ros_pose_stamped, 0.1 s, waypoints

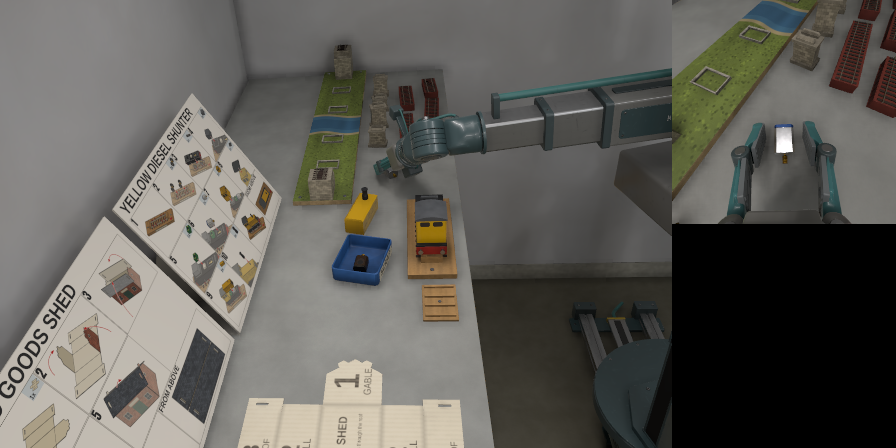R 346 660 27, 76 15 -63, 19 -98 0, 45. Base. Camera -877 982 767, 81 -12 -58, -21 -97 -9
pose: {position: {x: 0.3455, y: 0.6596, z: 0.0272}, orientation: {x: -0.899, y: -0.088, z: -0.428, w: 0.042}}
gripper: {position: 0.0450}
base: {forward: 0.0000, left: 0.0000, turn_left: 0.000}

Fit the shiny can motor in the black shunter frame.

pose: {position: {x: 0.3448, y: 0.6594, z: 0.0269}, orientation: {x: -0.899, y: -0.088, z: -0.427, w: 0.043}}
gripper: {position: 0.0150}
base: {forward: 0.0000, left: -0.0001, turn_left: 0.000}
